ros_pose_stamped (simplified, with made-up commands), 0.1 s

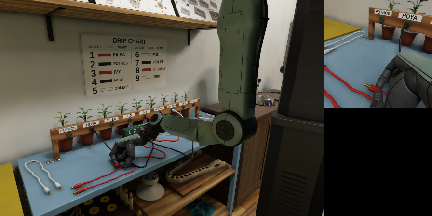R 483 67 780, -1 50 -87, 100 3 0, 0, tips 22 42 128, 25 66 131, 8 54 76, -14 51 67. Base. Camera -109 573 1263, 56 -78 -28, -81 -59 1
pose: {position: {x: 0.4828, y: 0.0665, z: 0.7801}, orientation: {x: -0.673, y: -0.693, z: -0.182, w: 0.185}}
gripper: {position: 0.0000}
thumb: {thumb_x: 0.0218, thumb_y: 0.0415, thumb_z: 0.1281}
index: {index_x: 0.0247, index_y: 0.0664, index_z: 0.1307}
middle: {middle_x: 0.0084, middle_y: 0.0540, middle_z: 0.0760}
ring: {ring_x: -0.0135, ring_y: 0.0513, ring_z: 0.0673}
base: {forward: 0.0000, left: 0.0000, turn_left: 0.000}

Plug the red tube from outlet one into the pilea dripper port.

pose: {position: {x: 0.4826, y: 0.0673, z: 0.7773}, orientation: {x: -0.672, y: -0.693, z: -0.181, w: 0.188}}
thumb: {thumb_x: 0.0245, thumb_y: 0.0601, thumb_z: 0.1183}
index: {index_x: 0.0286, index_y: 0.0490, index_z: 0.1195}
middle: {middle_x: 0.0084, middle_y: 0.0533, middle_z: 0.0765}
ring: {ring_x: -0.0135, ring_y: 0.0515, ring_z: 0.0676}
base: {forward: -0.0001, left: 0.0000, turn_left: 0.000}
